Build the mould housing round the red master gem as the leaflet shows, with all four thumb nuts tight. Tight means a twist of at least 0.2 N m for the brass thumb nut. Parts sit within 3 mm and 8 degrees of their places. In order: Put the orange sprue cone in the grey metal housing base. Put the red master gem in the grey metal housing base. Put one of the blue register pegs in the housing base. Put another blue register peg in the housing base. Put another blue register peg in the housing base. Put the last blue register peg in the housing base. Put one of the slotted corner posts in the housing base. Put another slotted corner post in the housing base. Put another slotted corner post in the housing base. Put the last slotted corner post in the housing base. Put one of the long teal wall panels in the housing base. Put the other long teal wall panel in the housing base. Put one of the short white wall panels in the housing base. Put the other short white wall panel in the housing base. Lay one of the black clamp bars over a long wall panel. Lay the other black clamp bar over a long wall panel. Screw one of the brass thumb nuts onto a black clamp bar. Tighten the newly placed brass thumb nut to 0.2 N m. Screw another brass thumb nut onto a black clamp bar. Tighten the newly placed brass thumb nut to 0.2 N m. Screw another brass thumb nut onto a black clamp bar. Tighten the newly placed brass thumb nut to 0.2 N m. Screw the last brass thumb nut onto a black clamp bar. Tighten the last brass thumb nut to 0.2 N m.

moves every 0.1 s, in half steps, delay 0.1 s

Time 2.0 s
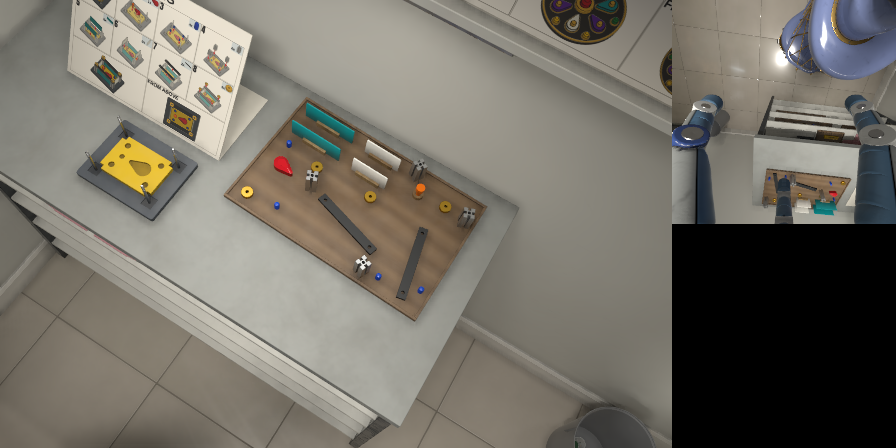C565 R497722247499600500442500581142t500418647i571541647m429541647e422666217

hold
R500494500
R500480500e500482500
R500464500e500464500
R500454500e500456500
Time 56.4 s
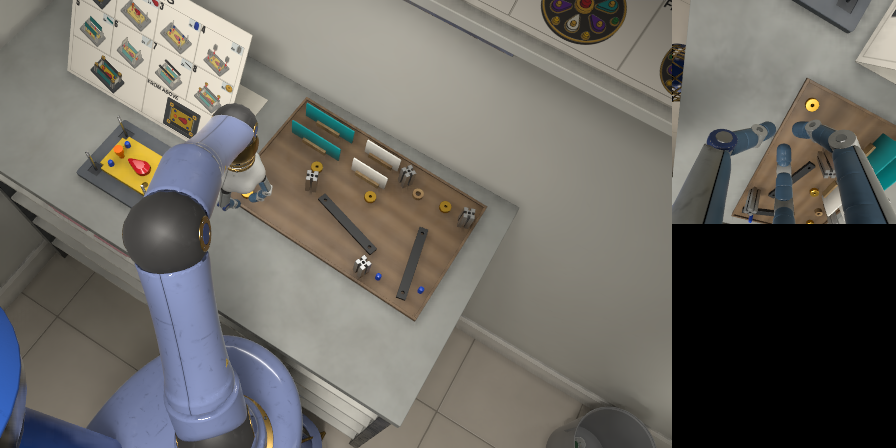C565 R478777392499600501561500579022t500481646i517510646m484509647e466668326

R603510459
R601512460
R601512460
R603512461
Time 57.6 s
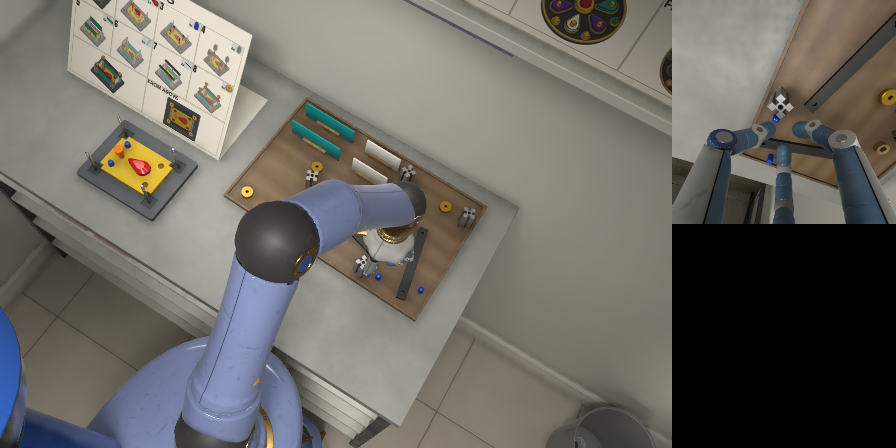C565 R545785363499600500561501579022t500481646i517510646m484509647e497670325

R595512461
R575512469
R556512476
R534518487
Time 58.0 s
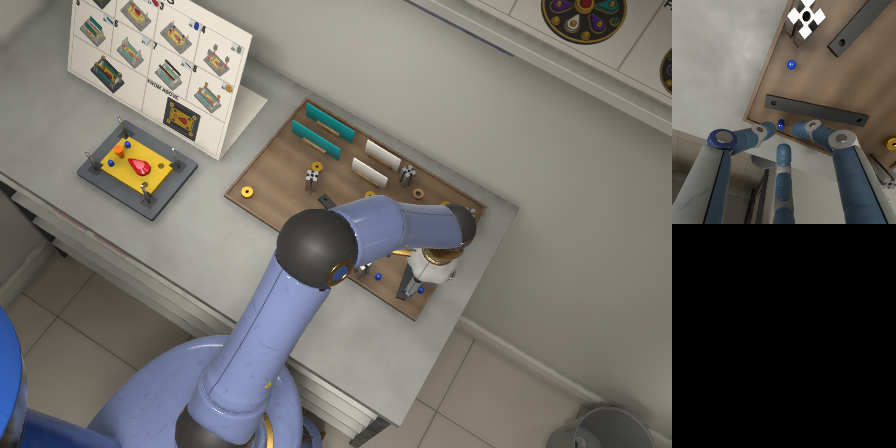C565 R565788355499600500561501579022t500481646i517510646m484509647e509675325

R519524493
R508516499
hold
hold
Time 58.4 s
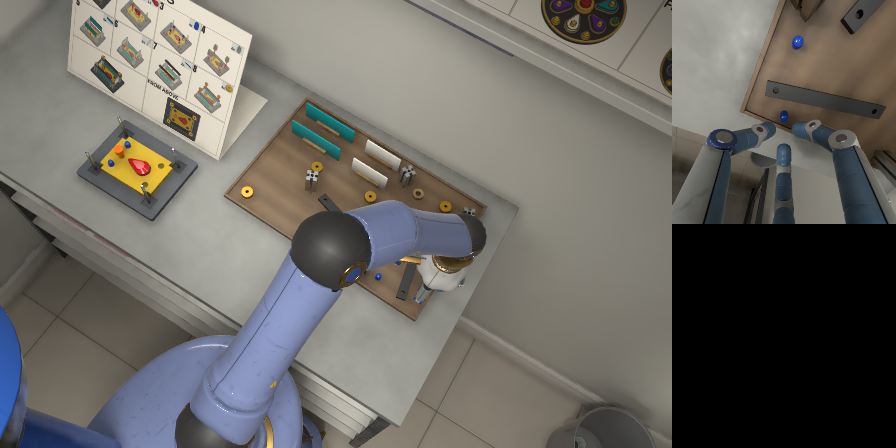C565 R570792353500600500561500579022t500481646i517510646m484509647e513678326

hold
Rt500498500i501501500m497502499
hold
Rt500499500
Ri501500500m497502500
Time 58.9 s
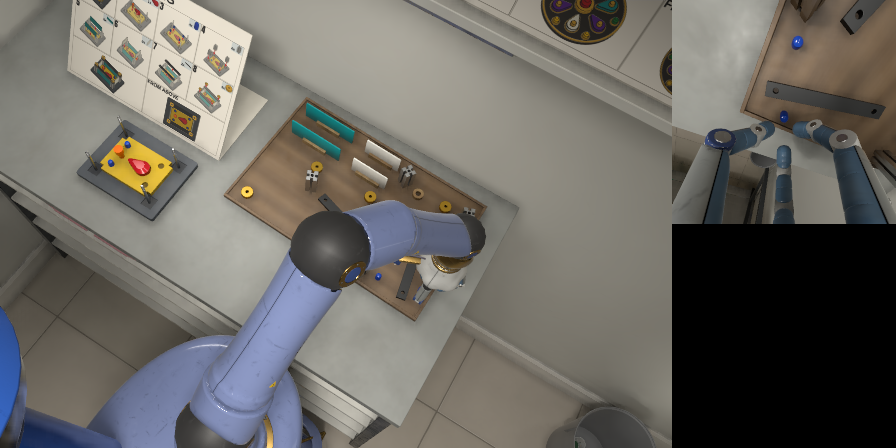C565 R570792353500600500561500579026t500479646i517511646m481511646e513678326

Rm496502500
hold
Rm496502500
Rm496503501
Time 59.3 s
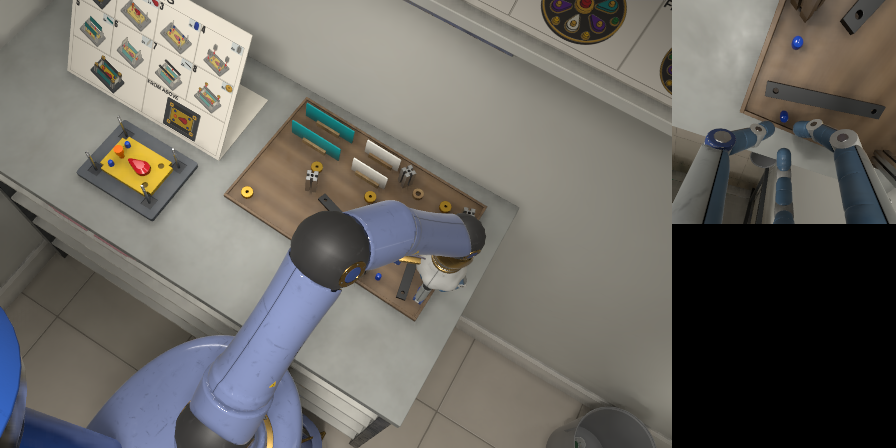C565 R570792353500600500561500579029t500479646i518510646m478513646e513678326

Rm495503501
Rm495503501
Rm496502500
Rm496502500
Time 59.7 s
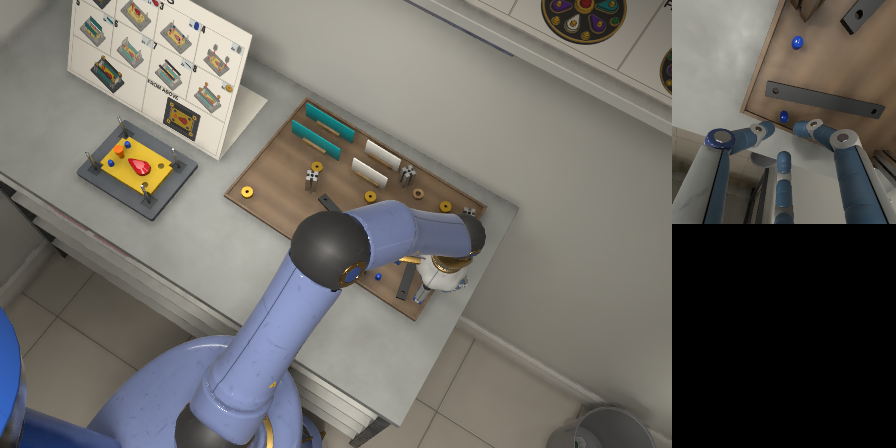C565 R570792353500600500561500579032t500479646i518510646m473516647e513678326

Rm496502500
R498510500500502500500m496502500
R496520499m496502500
R496524499m496503500
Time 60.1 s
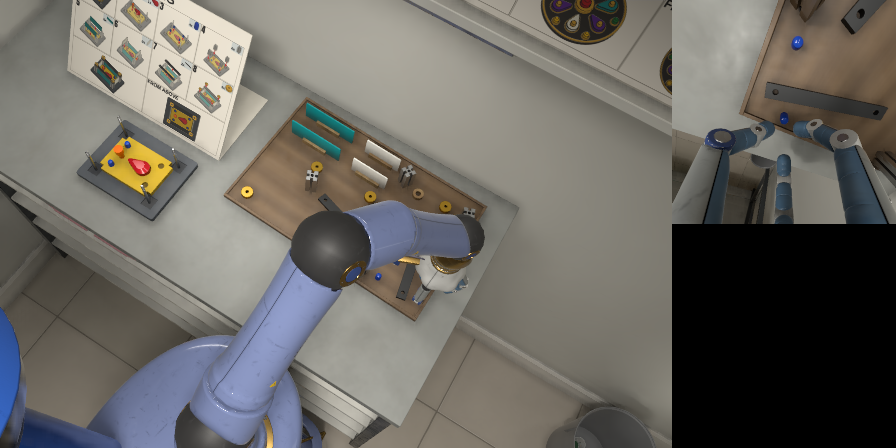C565 R570793353500600500562500578036t500479646i518510646m468518647e513678326

R498522500m496503500
R500522500m496502500
R500518500
R500510500
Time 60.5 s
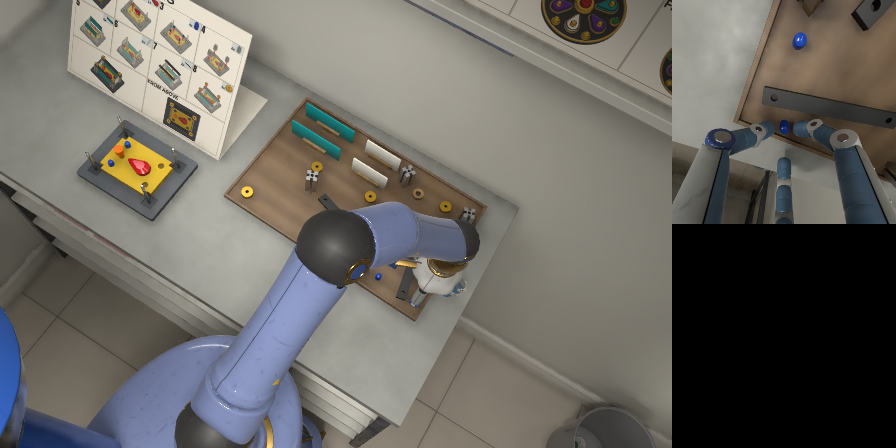C565 R570798353500600500562500578040t500479646i518510646m464521647e515680328

hold
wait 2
Rt500503501i497498501
hold
Rt500503501
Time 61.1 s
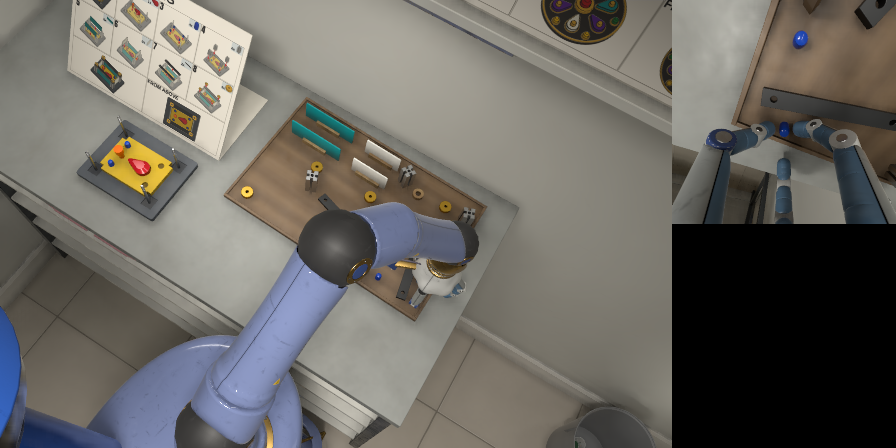C565 R570799353500600500562500578039t500480647i517510647m463521647e516681328

Rt500505499i497498500
Ri496498499
hold
hold
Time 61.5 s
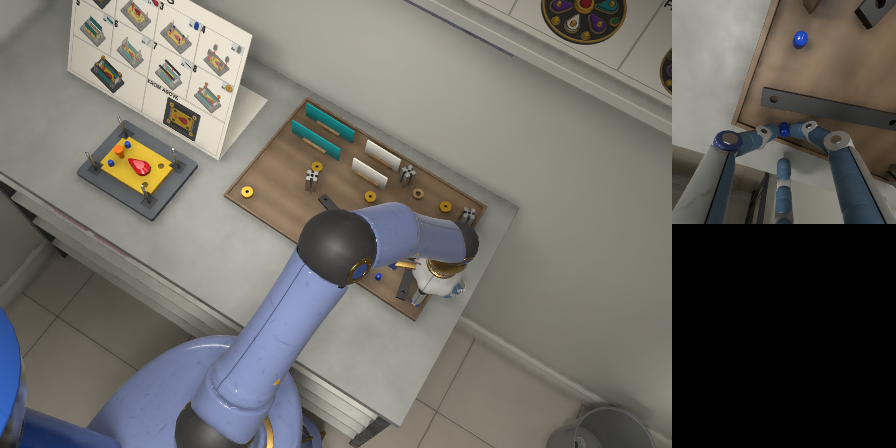C565 R570799353500600500562500578033t500485647i513508647m463521647e516681328

Rt500502500i497498499
Rt500503500i496497499
Rt500504500
Ri497496498
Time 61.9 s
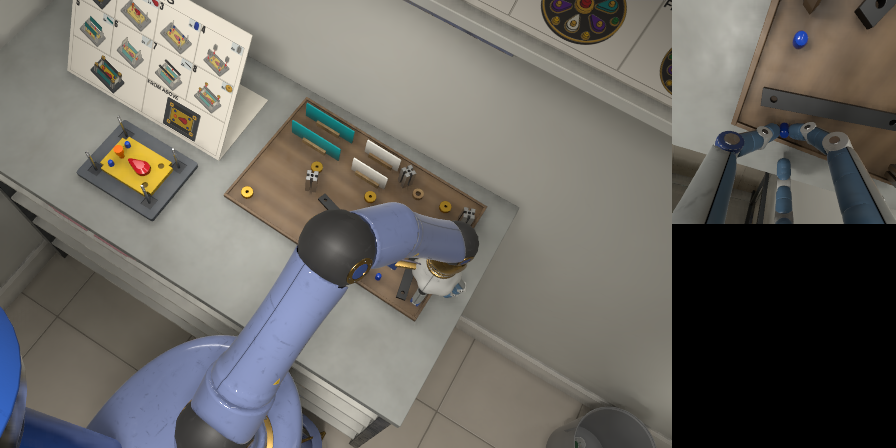C565 R570799353500600500562500578031t500486647i512508647m463521647e516681328

Rt500503499
R500498500t500503498i498495498
R500482500
R498464500
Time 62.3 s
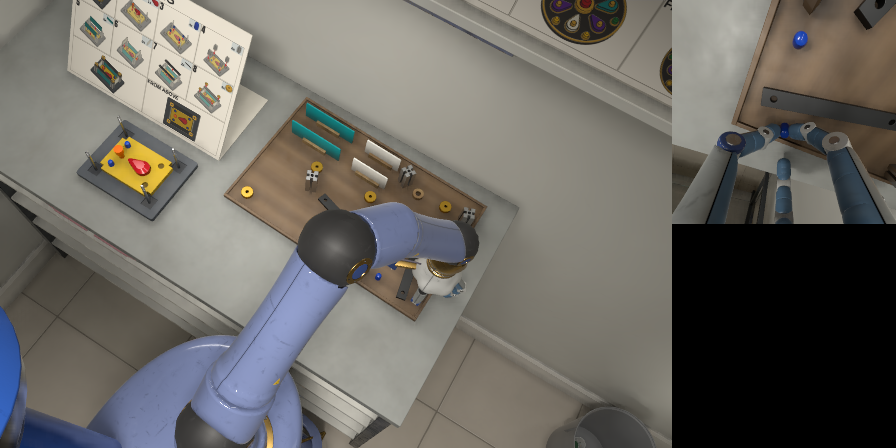C565 R570799353500600500562500578031t500487647i512507647m463521647e516681328

R496454499
R492452503
R480456509500498500500
R465466517
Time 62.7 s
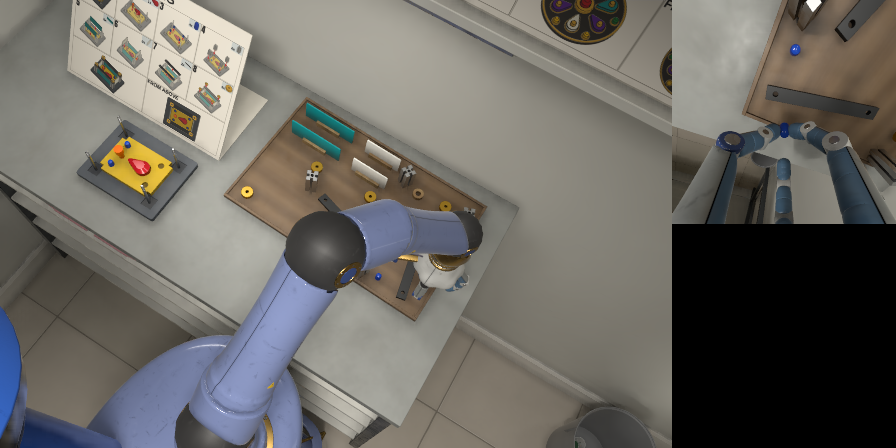C565 R568789353500600500562500579031t500487647i513507647m463521647e512676325

R448478525500496500500
R433486533500496500500
R418488538500494500500
R409490541500492502500e447484504
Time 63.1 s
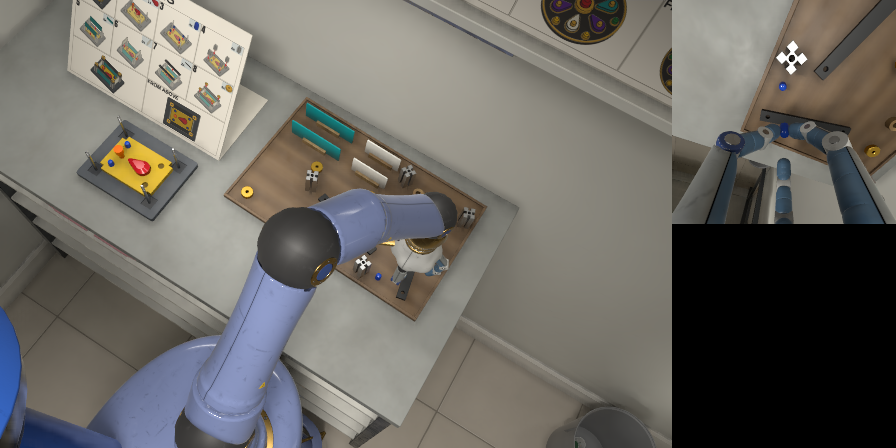C565 R558784359501600500560499580031t500487647i513507647m463521647e504671324

R403490542500492502500
R403488544500492500500
R404488545500492500500
R404488545500490502500
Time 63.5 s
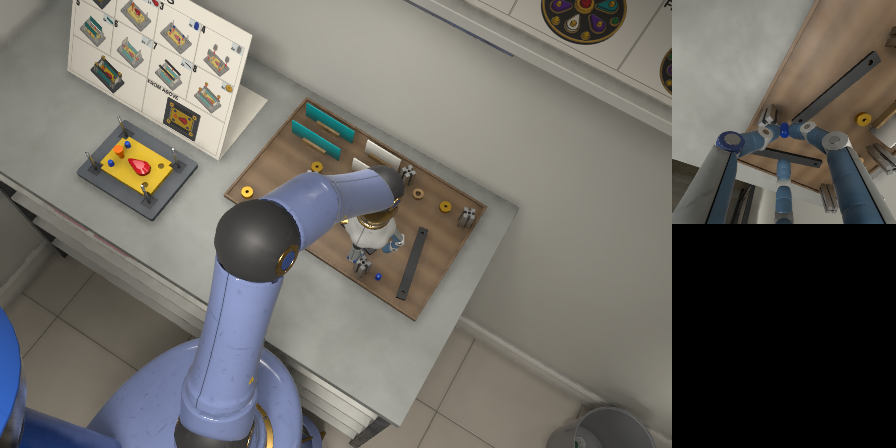C565 R534782370501600500554499584031t500487647i513507647m463521647e492668324

R404490545500490502500
R403490544500490502500
R403488542500490502500
R405488543500488502500
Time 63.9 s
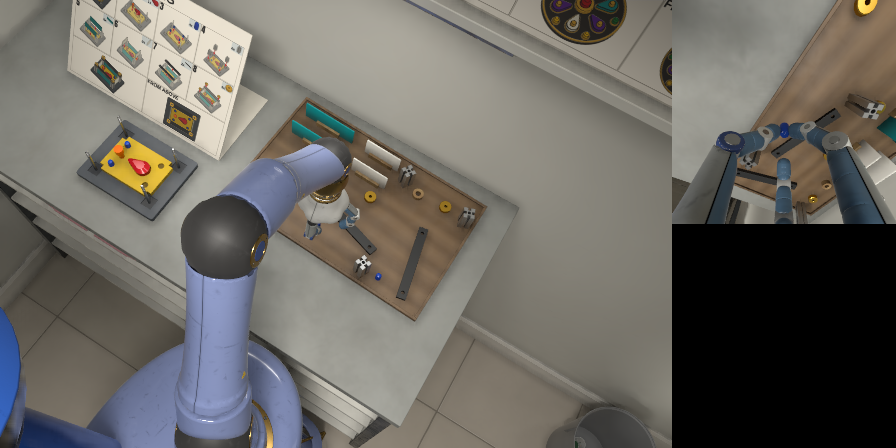C565 R513779380500600500548500588031t500487647i513507647m463521647e483666324

R403488544500488500500
R403490544500490500500
R404490545502490502500
R404490545502490502500
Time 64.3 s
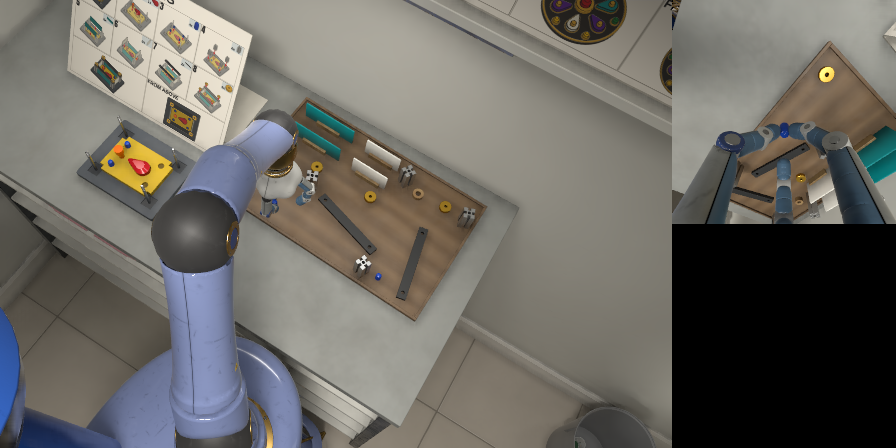C565 R495777389501600500541500591031t500487647i513507647m463521647e474667326

R403488544500490500500
R403490542500490500500e457520518
R405490543502490502500
R405490543502490502500
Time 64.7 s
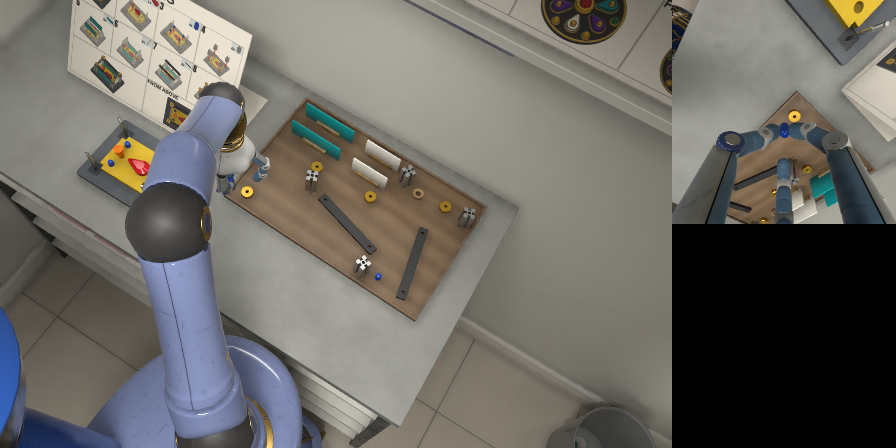C565 R473775399501600500534500594031t500487647i513507647m463521647e466671330

R403488544500490502500
R404488545500492500500
R409490543502494500500
R414492538502494502500
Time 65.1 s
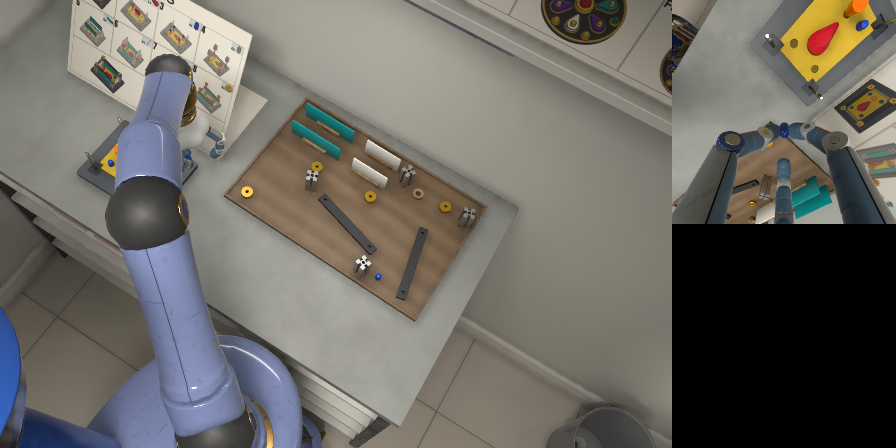C565 R450772411501600499527500596031t500487647i513507647m463521647e458678335

R429498532502494502500
R446508524
R463524517502498500500
R476538511
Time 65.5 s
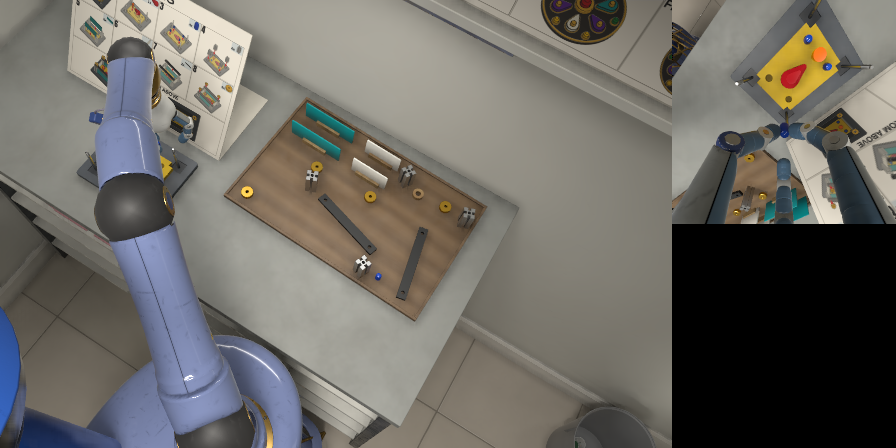C565 R435773417500600500524500597031t500487647i513507647m463521647e452686341

R489546506
R498550502
R500552498
R500550500
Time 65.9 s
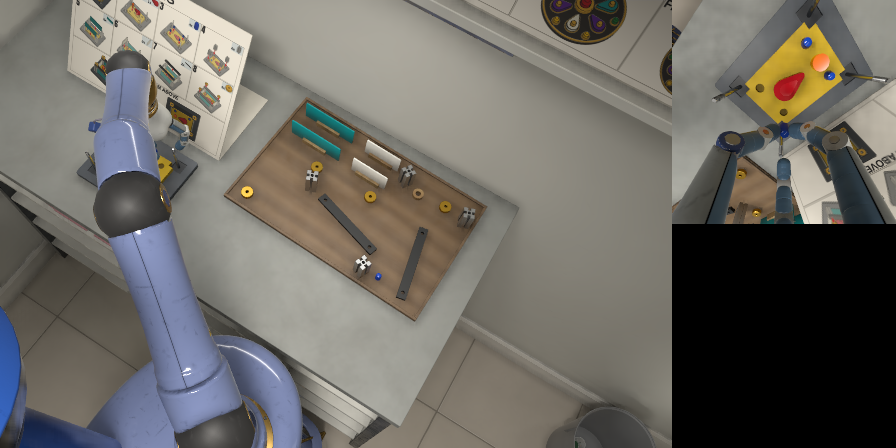C565 R433783418500600500523500597031t500487647i513507647m463521647e449691344

R502544500
R502536500
R500520498
R500506500
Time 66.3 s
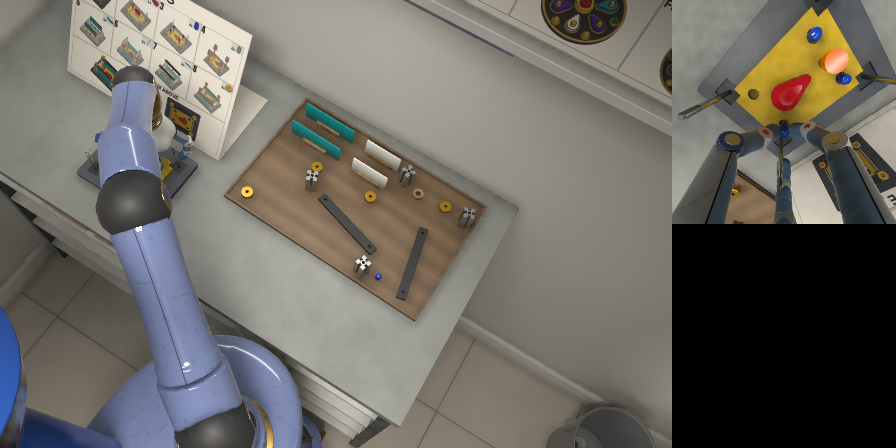C565 R433793418500600500523500597031t500487647i513507647m463521647e449695346

hold
hold
R502502498
R504504499502500500500
R504506501
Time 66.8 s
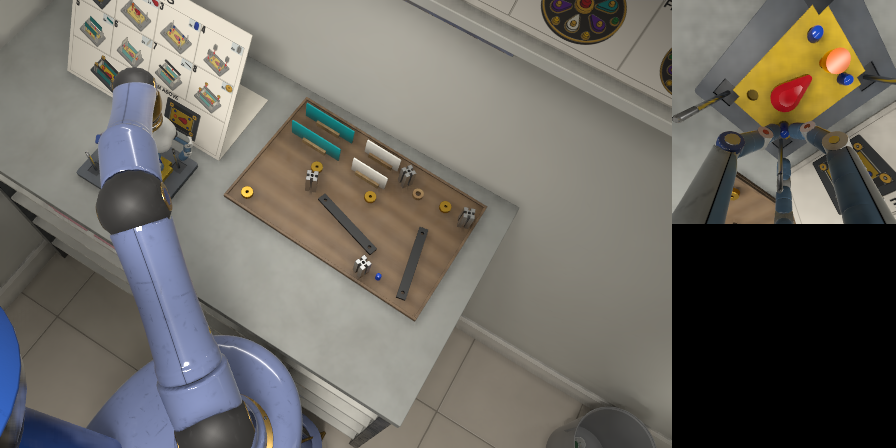C565 R433793418500600500523500597031t500487647i513507647m463521647e449695346

R502506500
R500508500
R500510500
hold
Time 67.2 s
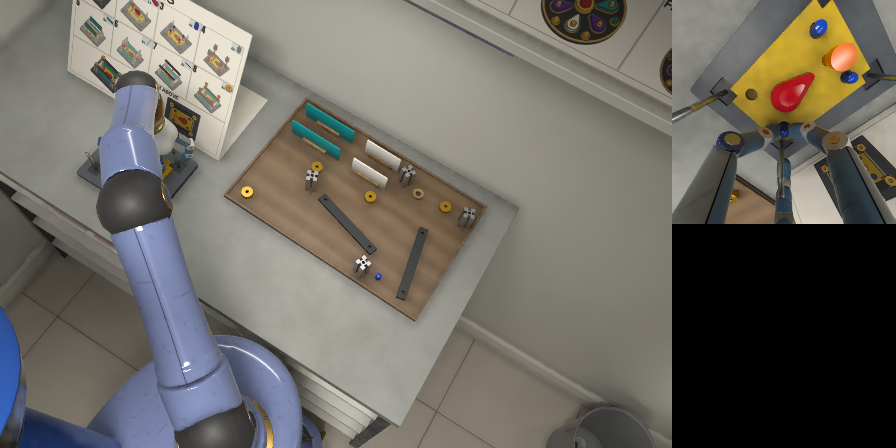C565 R434795418500600501523499597031t500487647i513507647m463521647e449696347

hold
Rt500497499i502502500
hold
Rt500497499
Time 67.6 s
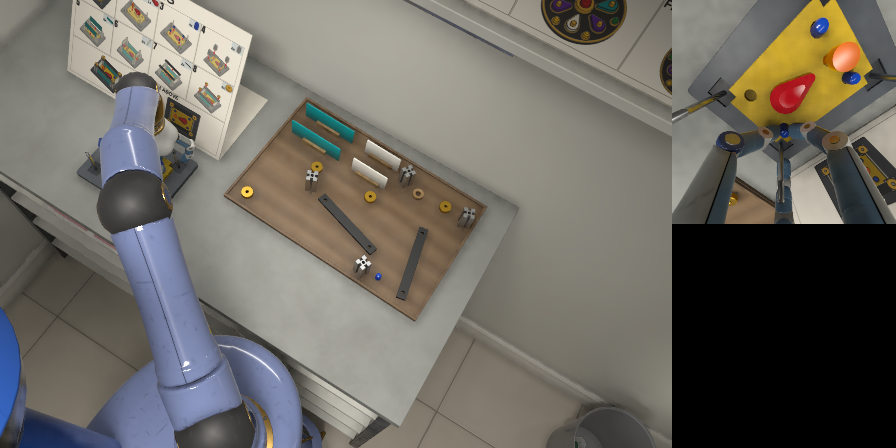C565 R434795419500600501523499597031t500487647i513507647m463521647e449696347

Rt500497499i503501500
Rt500495501
Rt500496501i503501500
Ri504501500
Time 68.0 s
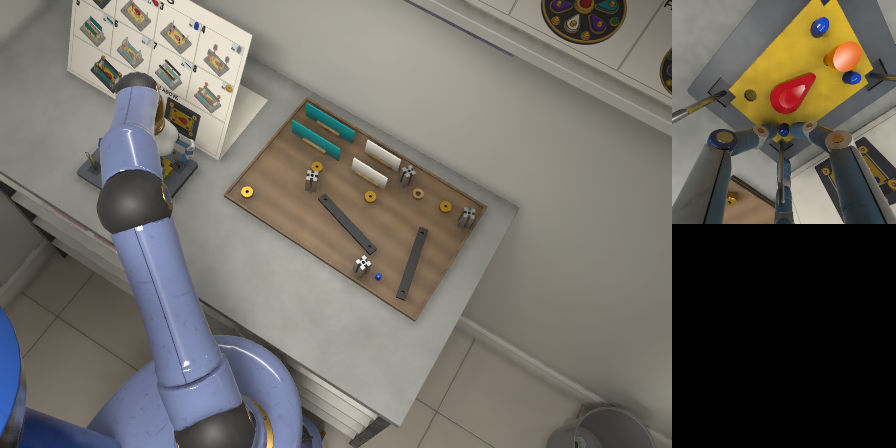C565 R434796419500600501523499597036t500482646i515508646m463521647e449696347

Rt500498501i503502501
Ri501501501
Rt500498502
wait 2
R500482500
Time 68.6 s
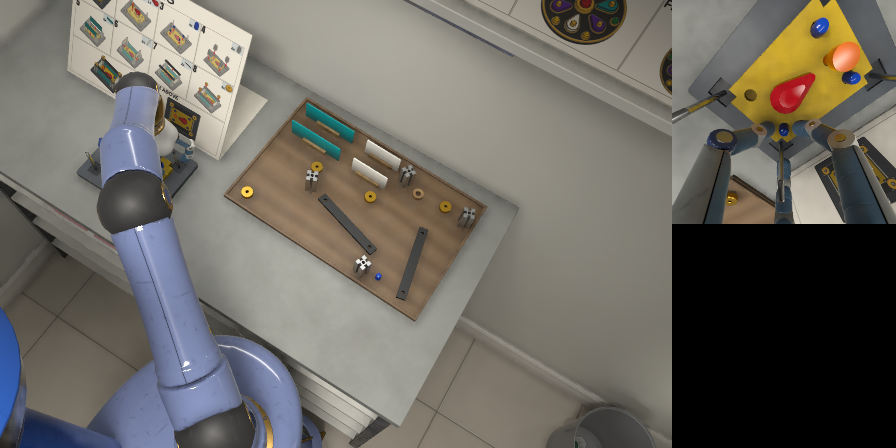C565 R434795418500600501523499597039t500480647i518510647m463521647e449696347

R500462500t500498500
R500446500t500500499
R500440498i500501499
R502440498e498476484
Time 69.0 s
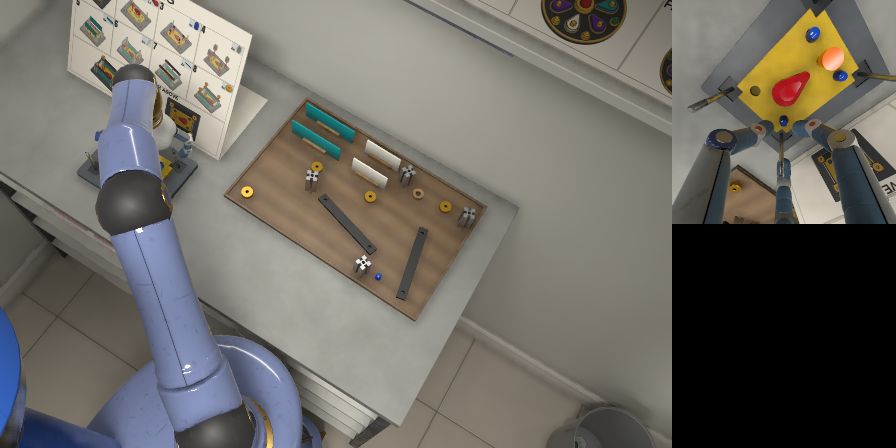C565 R434788418500600501523499597040t500478647i518510647m463521647e449693345

R508444497
R522456489
R541468482500502500500
R557484472500504500500
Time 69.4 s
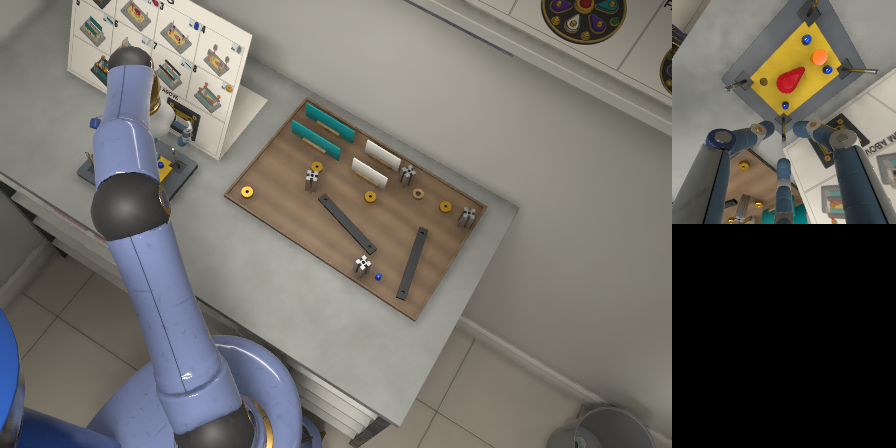C565 R436776417500600502523499597040t500479647i518510647m463521647e451686341

R568498466498504500500
R583504460498506500500
R594504455498508500500
R598504452498508500500
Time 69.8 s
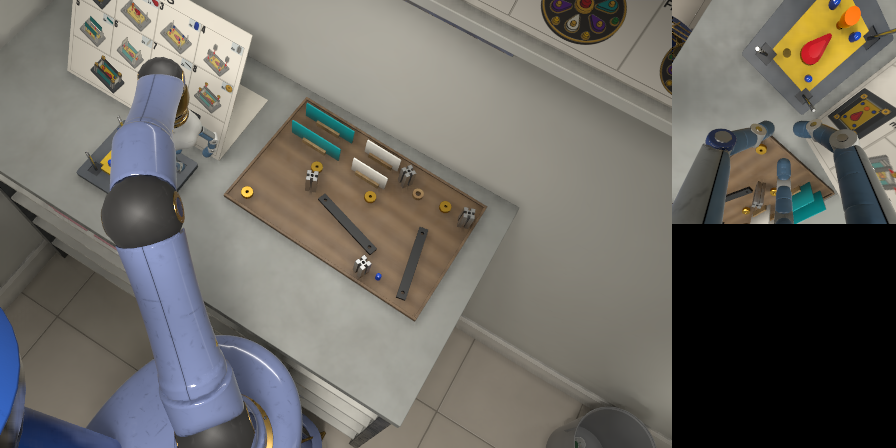C565 R448775411500600502526499597040t500479647i518510647m463521647e457678335

R598504454498508500500
R598504454498508498500
R596504453498508498500
R596504453498508500500
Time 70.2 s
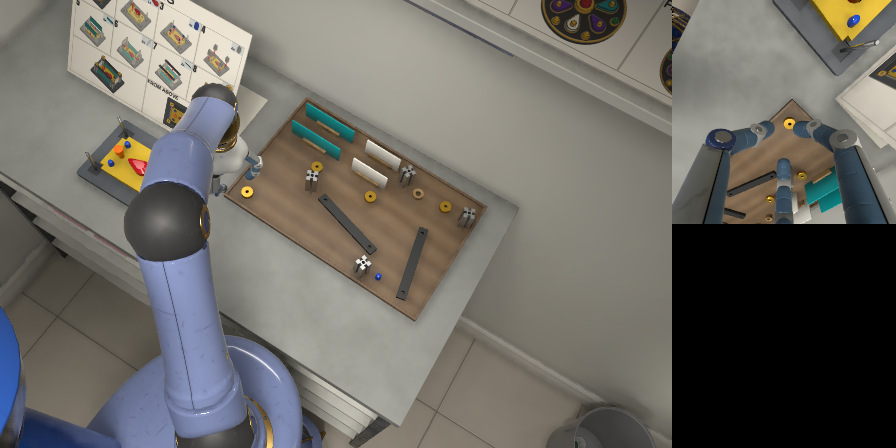C565 R470776400499600501532499595040t500479647i518510647m463521647e466670329

R596506453498510500500
R596506452498510500500
R598504452498510498500e529490484
R598504454498508498500e528492488
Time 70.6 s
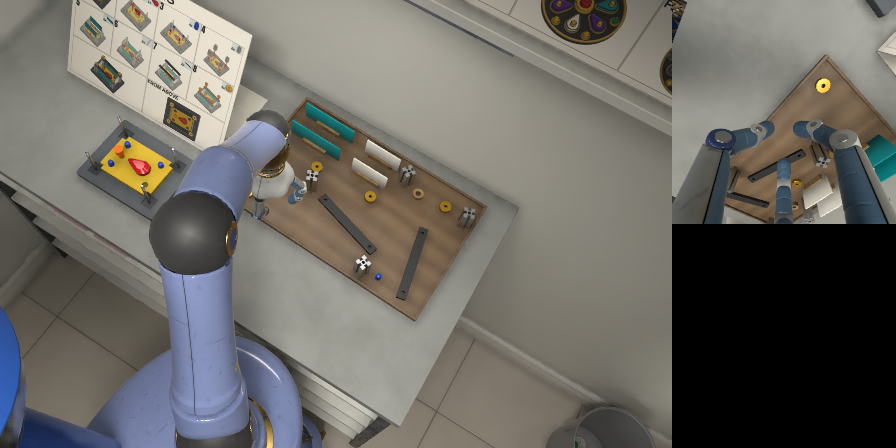C565 R493777388499600501539500592040t500479647i518510647m463521647e475666325

R598506454500508500500e534494491
R598506454500510500500
R596504452498508498500
R596504452498508498500
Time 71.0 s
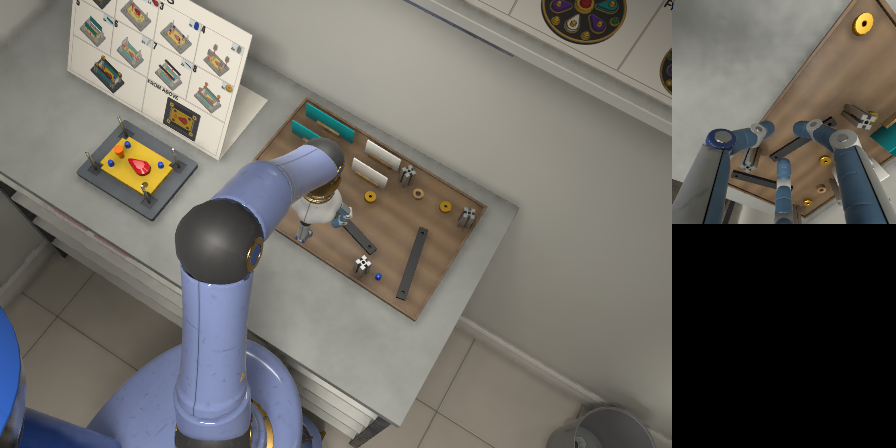C565 R515779377499600501546499589040t500479647i518510647m463521647e482665322

R598504454498508500500
R594506455498506500500
R587506456500506498500
R570506464500504498500
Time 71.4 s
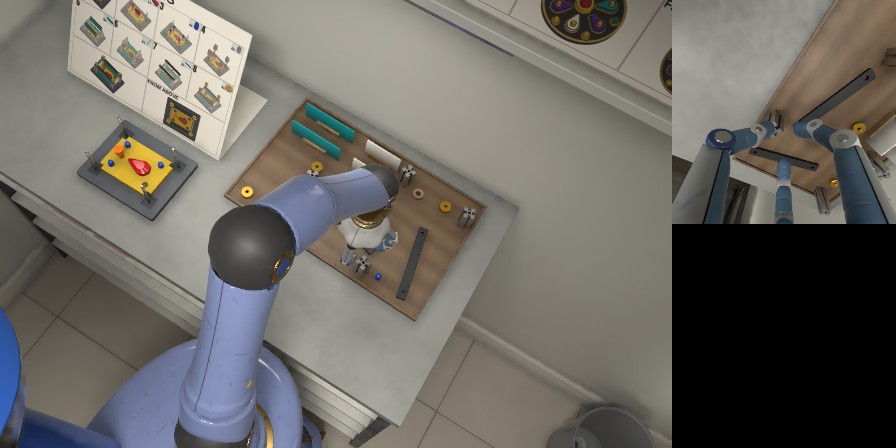C565 R536780366499600500550500586040t500479647i518510647m463521647e492666321

R552508473
R533516485
R517522492500502500500
R507516497
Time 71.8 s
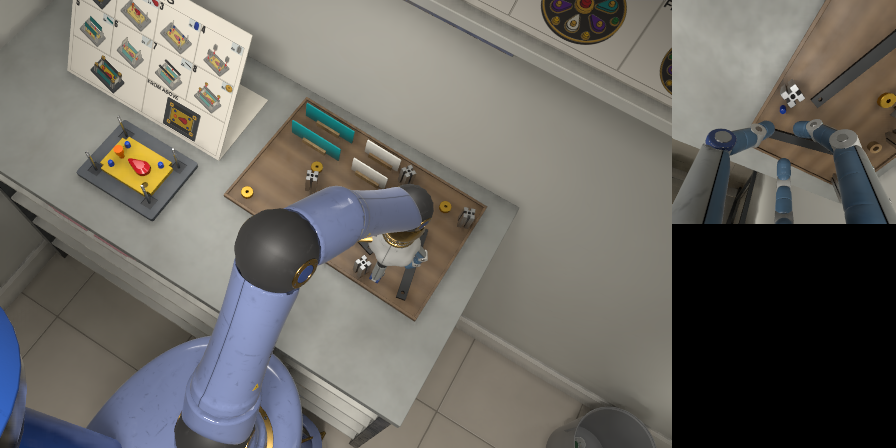C565 R548782360500600500552500585040t500479647i518510647m463521647e498668321

hold
hold
hold
Rm494504501
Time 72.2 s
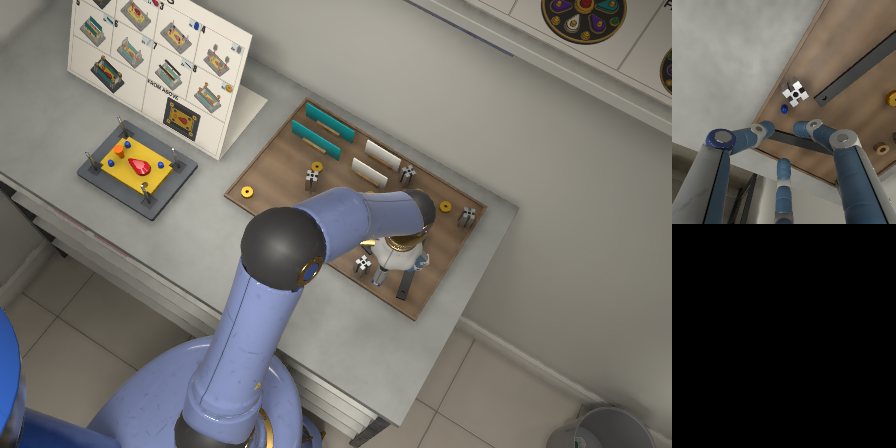C565 R548784359500600500553500585040t500479647i518510647m463521647e499669322

hold
Rm494504500
Rm494504500
Rm494503500
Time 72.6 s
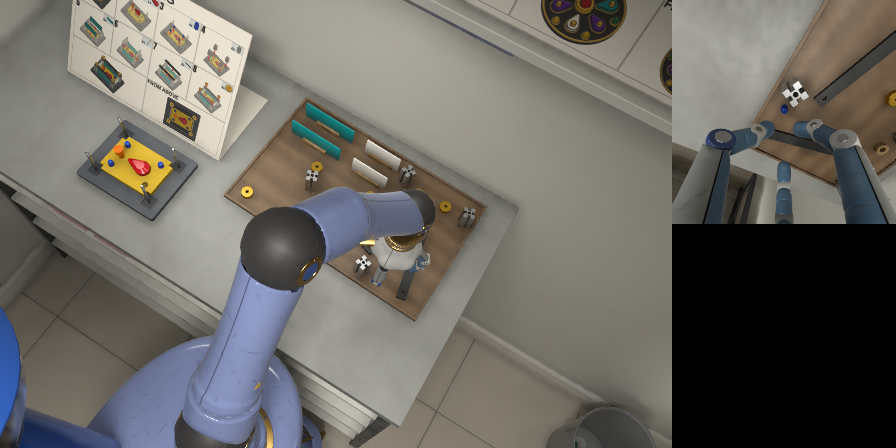C565 R548784359500600500553500585045t500479647i518510647m457525647e499669322

Rm494503500
Rm494503500
Rm494504499
Rm494503499
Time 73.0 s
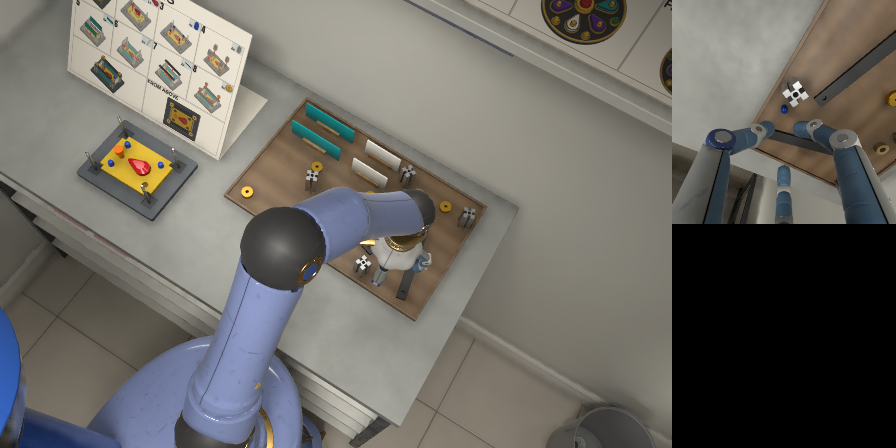C565 R548784359500600500553500585050t500479647i518510647m450529647e499669322

Rm495503500
hold
hold
R500516500m498501500
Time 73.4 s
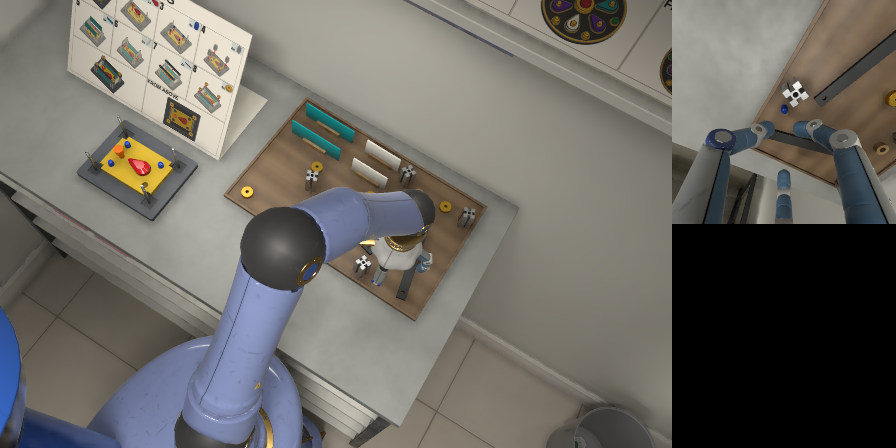C565 R548784359500600500553500585055t500479647i518510647m444532647e499669322

R498534502m498501500
R498540502500498498500m498501500
R498538500m498501500
R500534500500500500500m498501500
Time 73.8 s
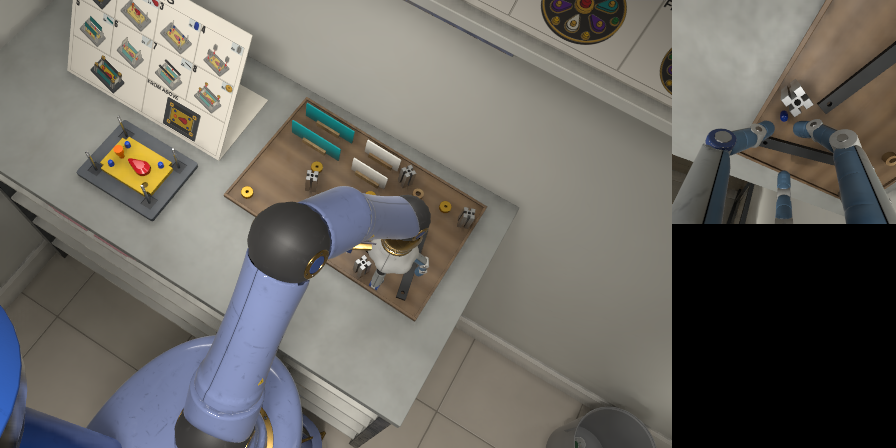C565 R548790360500600500552500585056t500479647i518510647m442533647e501671325

R500532500m498501500
R500528500m498501500
R500524500m498501500
R500514500m498501500
